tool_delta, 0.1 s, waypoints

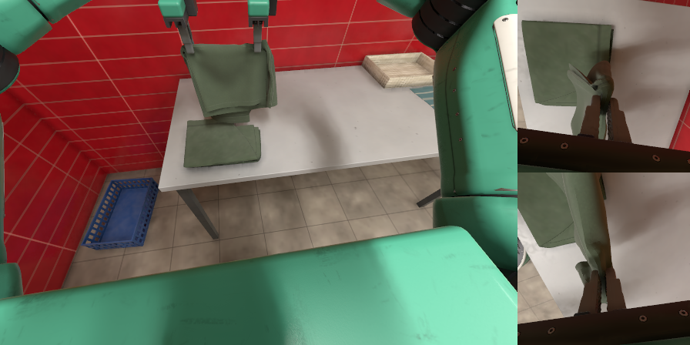R -4 211 599, -2 98 19, -3 -19 98, 8. L -197 210 591, -2 98 20, -3 -20 98, 11. Base. Head -9 54. Camera 549, 0 82 58, 100 0 0

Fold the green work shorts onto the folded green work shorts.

R529540508494501495497 L539531507495501494496 B500500500 E505499
